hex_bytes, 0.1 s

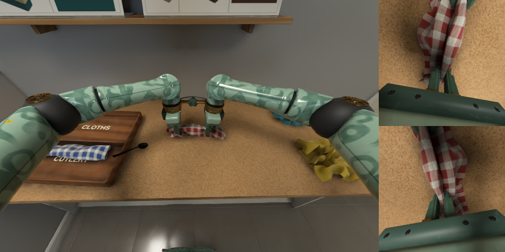R 79 416 378, -8 100 0, 0 0 100, 12. L -54 416 380, 6 100 0, 0 0 -100, 11. Base. Head 0 46. Camera 1267, 0 72 70, 100 0 0

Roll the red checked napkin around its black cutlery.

8007F08047F3801802EA880081180581B800802EB3800800800800800
